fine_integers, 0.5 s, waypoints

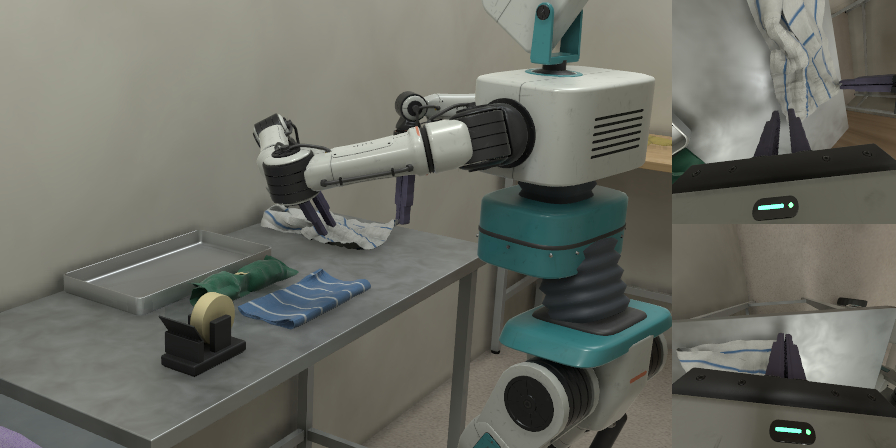R 509 -131 854, 0 3 -100, -100 3 1, 2. L 516 115 881, -4 -56 -82, -8 -82 56, 16. Base. Camera -838 1486 1446, 67 -69 -28, -71 -70 3
50862,-13060,85369,-21799,22357,408,189,51578,11467,88120,25382,-1189,-125,1593,0,0,0

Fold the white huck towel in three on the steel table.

50850,-13065,85379,-21803,22349,407,278,49854,11275,89394,27034,4374,-645,4393,-5,-2,-1
